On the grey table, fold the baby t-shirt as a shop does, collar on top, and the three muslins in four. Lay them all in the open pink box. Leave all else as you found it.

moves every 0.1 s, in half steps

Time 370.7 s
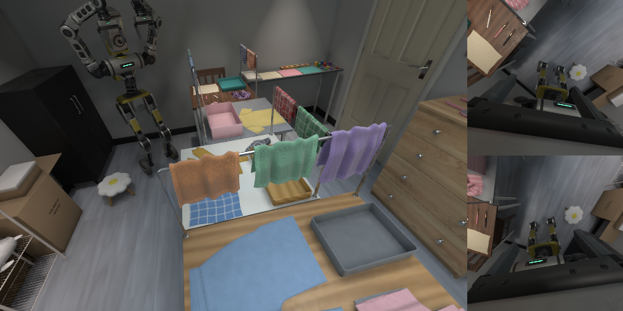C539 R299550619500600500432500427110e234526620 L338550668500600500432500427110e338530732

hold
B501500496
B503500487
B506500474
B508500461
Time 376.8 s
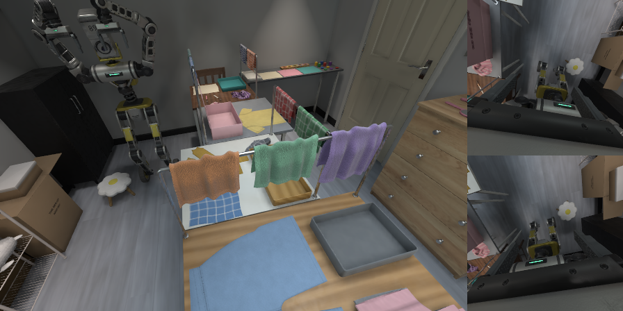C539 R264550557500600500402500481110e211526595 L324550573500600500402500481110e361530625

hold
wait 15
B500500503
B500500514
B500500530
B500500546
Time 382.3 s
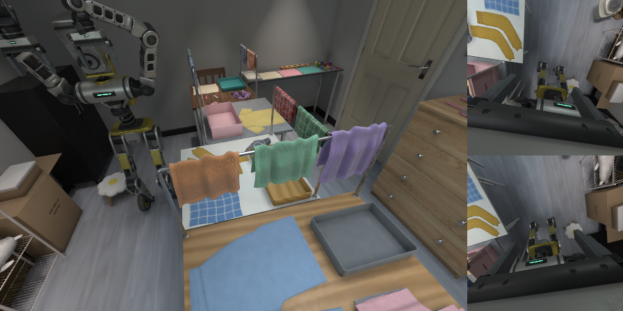C539 R294550458500600500401500486110e243526501 L355550471500600500401500486110e394530523

B559500500
B563500499
B565500499
B567500500
B568500500
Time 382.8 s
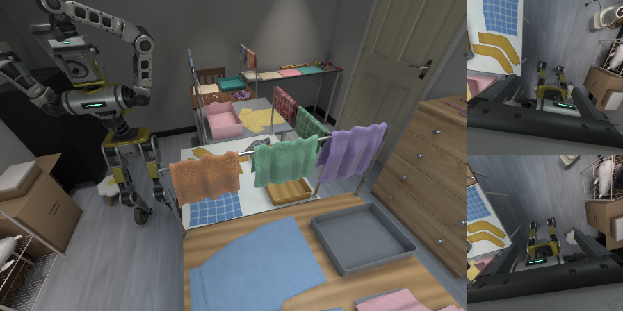C539 R299550422500600500401500486110e248526466 L360550435500600500401500486110e399530488

B567500500
B565500500
R499500502 B562500500
B558500500
B553500500
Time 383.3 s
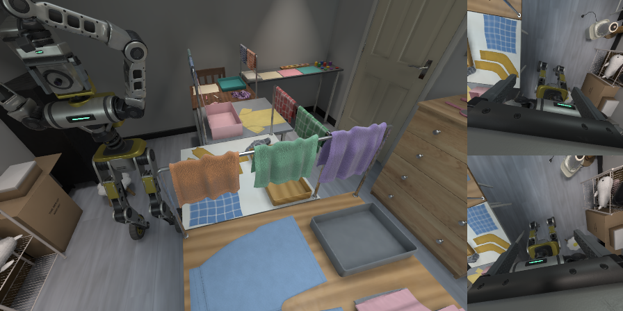C539 R304550387500600500401500486110e253526431 L365550401500600500401500486110e404530453

B547500500
B540500500
B532500500
B524500500
B515500500
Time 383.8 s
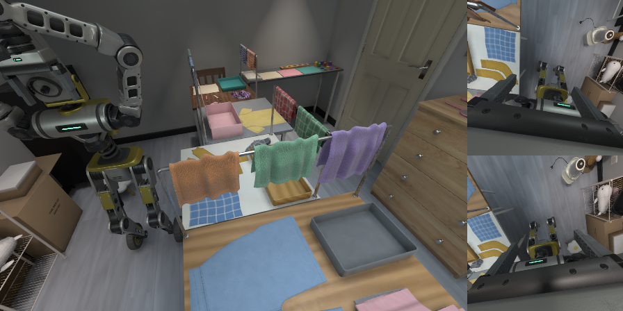C539 R306550368500600500401500486110e256526411 L368550382500600500401500486110e407530433

B507500500
B507500501
B516500503
B529500505
B541501507
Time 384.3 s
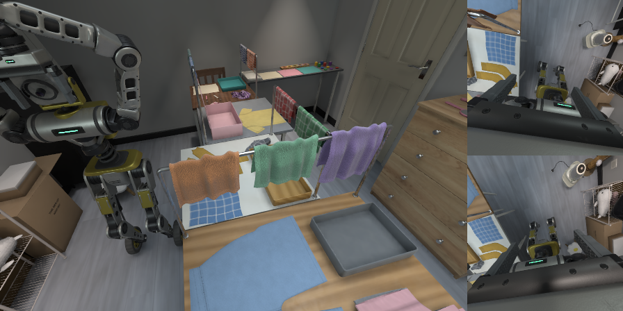C539 R309550359500600500401500485110e257526402 L370550374500600500401500485110e408530425

B551501509
B558500510
B561500511
B562501511
B560501511
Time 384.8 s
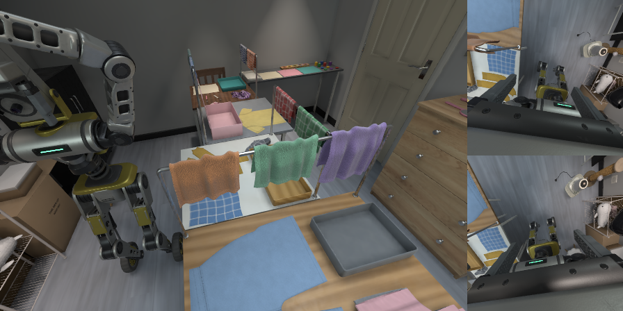C539 R318550326500600500402500481110e264526368 L378550343500600500402500481110e415530397

B555501510
B548500509
B538500507
B527500505
B515500503
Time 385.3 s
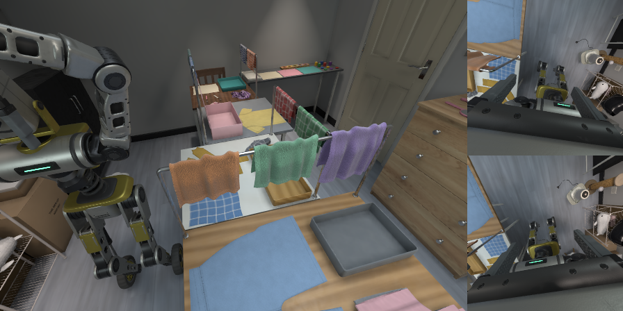C539 R325550304500600500402500478110e271526342 L385550323500600500402500478110e420530376

B505500501
B504500500
B510500500
B517500500
B524500500
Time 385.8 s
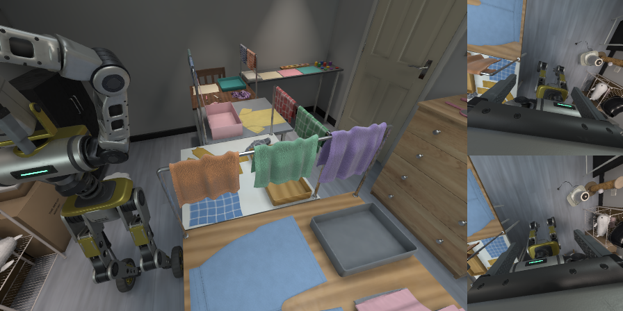C539 R326550299500600500402500478110e272526337 L386550318500600500402500478110e421530371

B530500500
B535500500
B540500500
B545500500
B549500500
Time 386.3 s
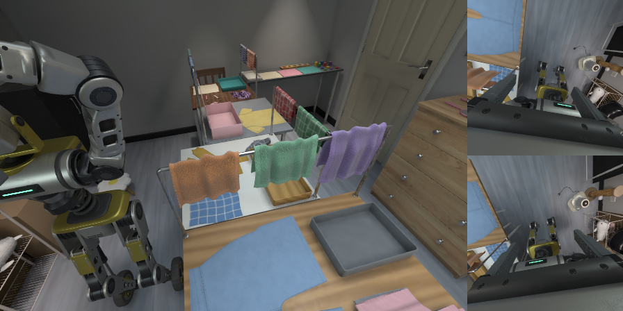C539 R331550278500600500402500478110e277526317 L391550296500600500402500478110e426530351

B553500500
B557500500
B561500499
B564500499
B566500500
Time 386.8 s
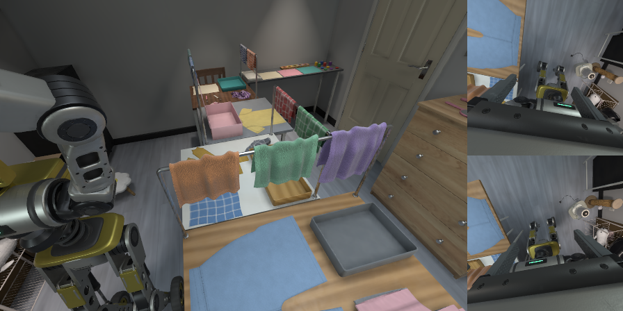C539 R338550245500600500402500478110e284526286 L398550264500600500402500478110e433530320

B568500500
B570500500
B571500500
B572500500
B572500500
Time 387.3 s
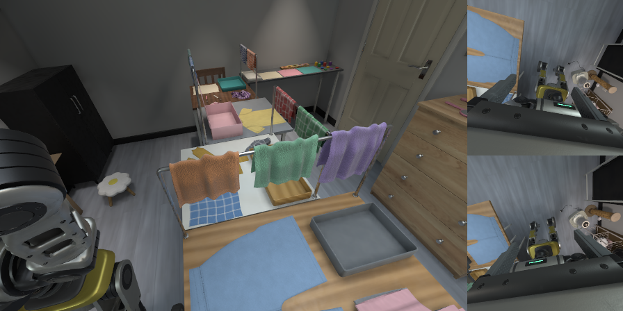C539 R347550207500600500402500478110e292526248 L406550225500600500402500478110e441530281

B571500500
B570500500
B569500500
B567500500
B565500500
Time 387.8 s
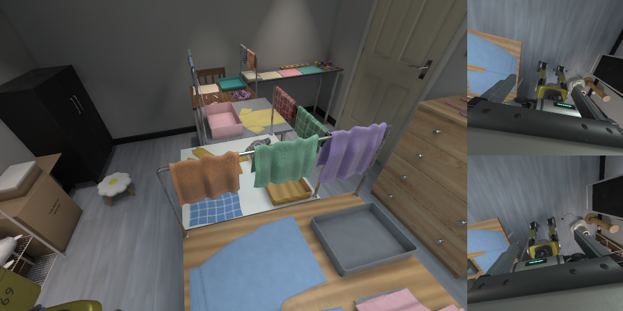C539 R355550169500600500402500478110e301526210 L415550187500600500402500478110e450530243

B562500500
B558500500
B554500500
L499500502 B550500500
B546500500
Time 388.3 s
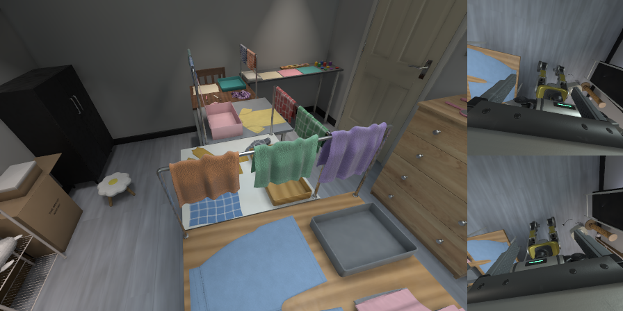C539 R362550139500600500402500478110e307526179 L421550157500600500402500478110e457530212

B541500500
B536500500
B531500500
B525500500
B519500500
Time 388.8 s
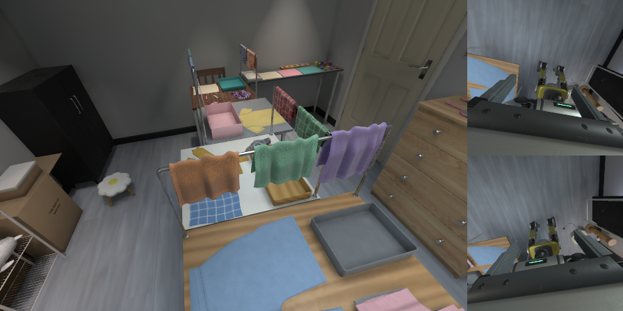C539 R365550122500600500402500478110e312526160 L425550140500600500402500478110e461530194

B513500500
B507500500
hold
hold
B501500500
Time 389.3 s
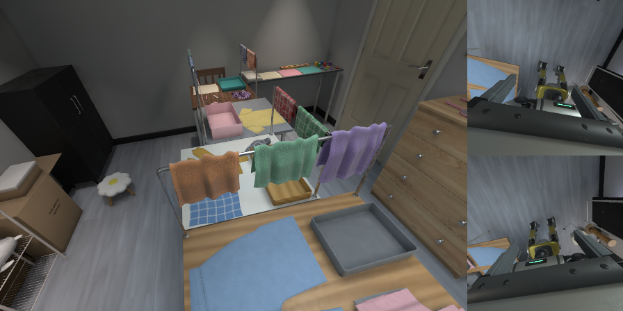C539 R366550120500600500402500478110e312526156 L426550138500600500402500478110e461530190

B509500500
B523500500
B538500500
B548500500
B550500500
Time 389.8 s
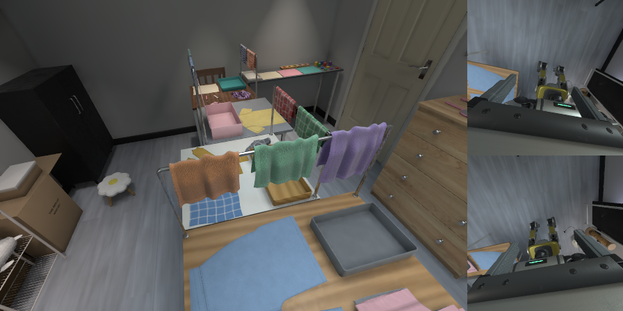C539 R370550102500600500402500478110e316526142 L430550120500600500402500478110e465530176

B545500500
B534500500
B518500500
B505500501
B503500506
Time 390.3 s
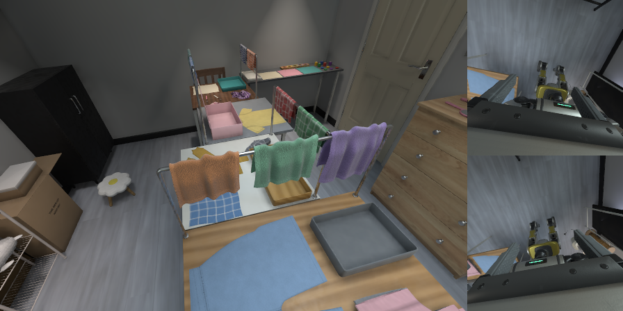C539 R373550090500600500403500477110e319526126 L433550109500600500403500478110e468530161

B508500513
B515500520
B521501527
B526501533
R502500501 B530501538
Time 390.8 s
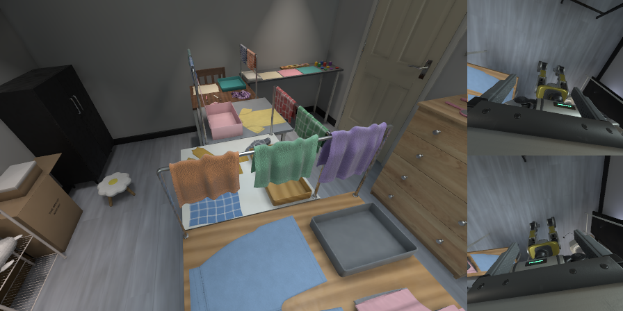C539 R384550080500600500405500468110e326526113 L442550104500600500405500468110e471530160

B535501544
B539502550
L503502499 B543502555
R504500500 B546502560
L502500501 B549503564
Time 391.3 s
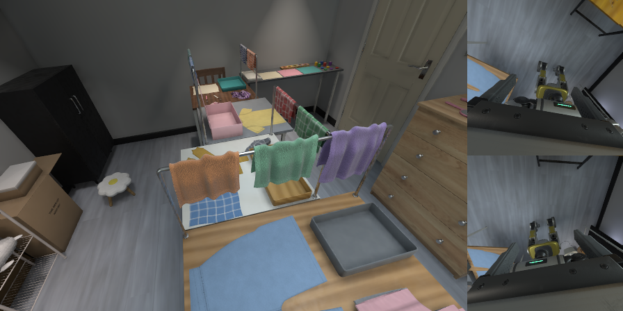C539 R411550060500600500414500449110e346526083 L463550096500600500414500449110e480530157

B552503568
B555504572
B558504575
L502500501 B560504577
B561504579
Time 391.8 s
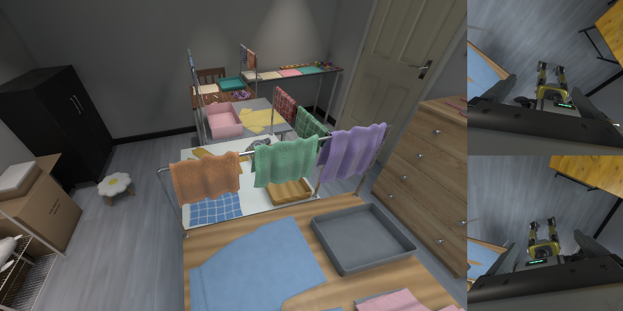C539 R454550044500600500432500427110e384526048 L493550094500600500432500427110e492530157

B562505581
B563505582
B564505583
B564505583
B563505582
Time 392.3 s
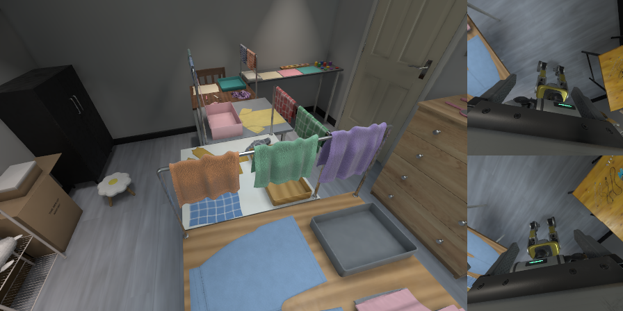C539 R505550042500600500458500409110e437526023 L526550101500600500458500409110e505530160

B562505581
B561505580
B560504578
B558504575
B556504572
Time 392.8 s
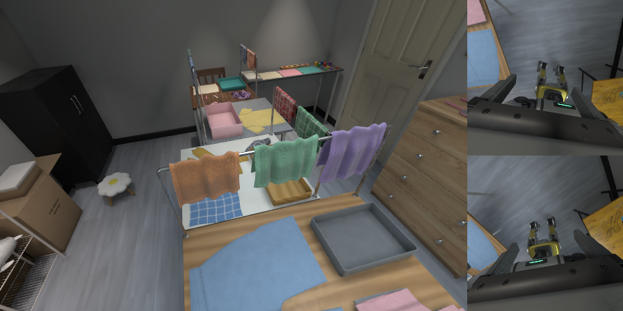C539 R551550054500600500487500401110e493526017 L554550117500600500487500401110e516530168

B553503569
B549503565
B546503560
B543502555
B539501550
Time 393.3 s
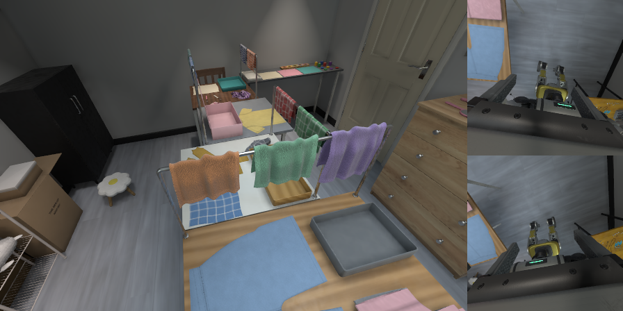C539 R583550074500600500511500401110e537526024 L571550135500600500511500401110e523530176

B535501545
B530501539
B525501534
B521501527
R497500496 B516500521
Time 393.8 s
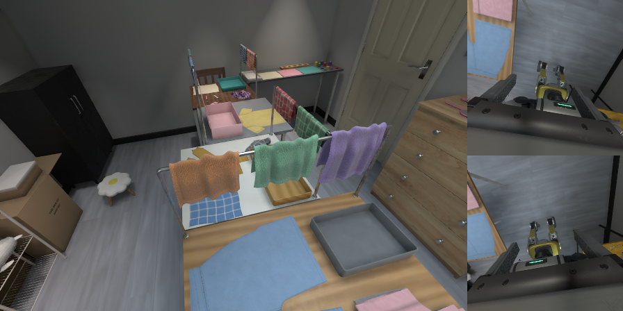C539 R599550088500600500524500403110e562526033 L579550147500600500524500403110e526530181

R499500497 L501500498 B511500514
B506500508
B503500502
B505500500
B512500500
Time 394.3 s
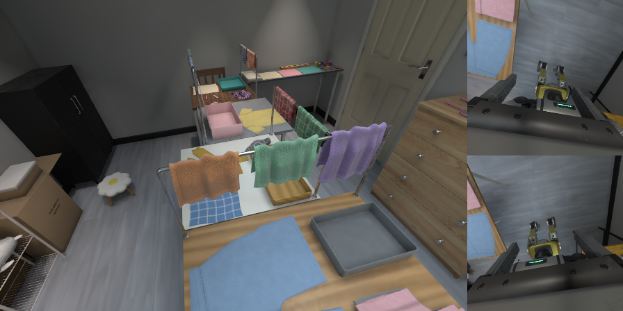C539 R602550090500600500526500403110e567526035 L581550149500600500526500403110e527530182

B519500500
B526500500
R503500499 B532500500
B537500500
L503500499 B542500500
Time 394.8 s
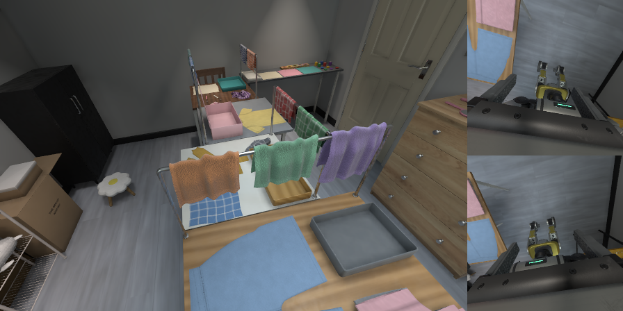C539 R619550094500600500526500403110e582526039 L598550153500600500526500403110e542530186

B548500500
B553500500
B557500500
B560500500
B563500500
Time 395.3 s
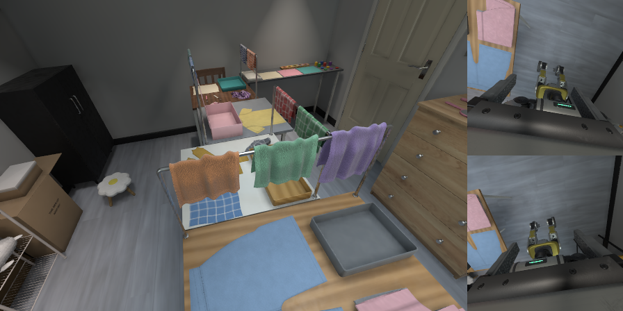C539 R649550102500600500526500403110e611526046 L628550161500600500526500403110e571530194

B566500500
B569500500
B570500499
B571500499
B571500500
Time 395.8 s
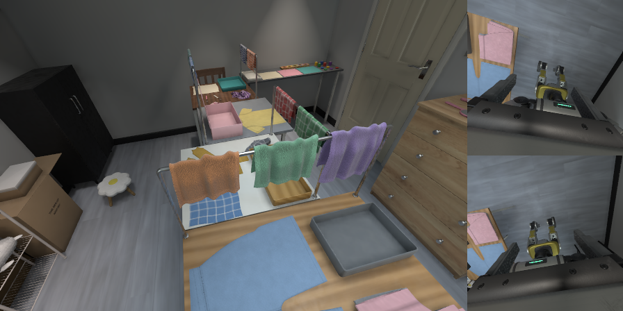C539 R686550112500600500526500403110e648526056 L666550171500600500526500403110e608530204

B571500500
B570500500
B568500500
B566500500
B564500500
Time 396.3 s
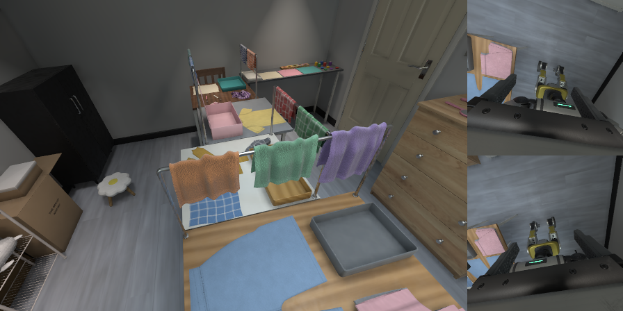C539 R723550122500600500526500403110e685526066 L702550181500600500526500403110e645530214

B560500500
B556500500
B552500500
B547500500
B542500500
